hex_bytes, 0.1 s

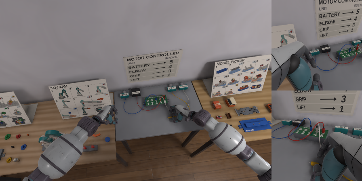R 190 1059 440, -53 84 -10, -19 0 98, 11, tips 24 36 133, 26 81 135, 9 55 93. L -199 897 384, 46 89 5, 11 -1 -99, 10, tips 24 -36 133, 26 -80 135, 9 -54 93. Base. Camera 1077, -7 83 55, 100 8 0

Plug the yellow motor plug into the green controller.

7E57F5854800800800E7B800800800800800800800800800800800800800800800E8E800800800800800800800800800800800800
